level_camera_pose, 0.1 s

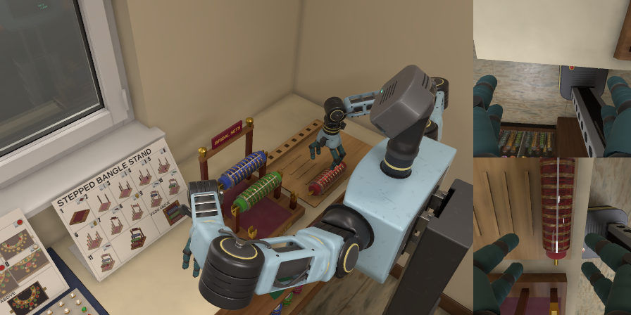R 327 1024 1140, 0 100 -1, 73 0 -69, 68, tips 19 -42 131, 19 42 131, -19 42 131, -19 -42 131. L -76 918 655, 0 100 0, 64 0 77, 112, tips 19 66 131, 19 -66 131, -19 -66 131, -19 66 131. Base. Camera 1174, 0 66 75, 100 0 0
R582756535500600499573500431068t500500500i500500500m500500500r500500500 L481730414500600500564500577112t500500500i500500500m500500500r500500500 B500500500

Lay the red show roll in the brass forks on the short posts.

R588764539500600500573500431069t500499500
